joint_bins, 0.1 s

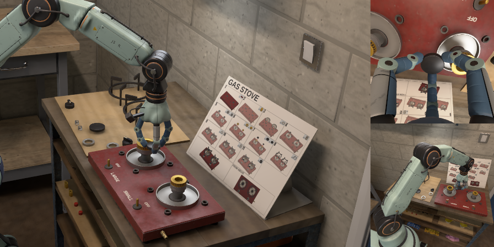R joints 35 33 79 5 62 -111, 463 -329 149, 0 0 -100, 29 96 0, 36, tips 0 -25 146, 23 13 147, -23 13 147. Torso joints 273. Base. Camera -149 -1677 988, 42 79 -46, 90 -44 7

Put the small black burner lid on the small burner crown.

134 139 109 128 136 123 39 128 128 128 128 128 128 128 128 128 128 128 128 128
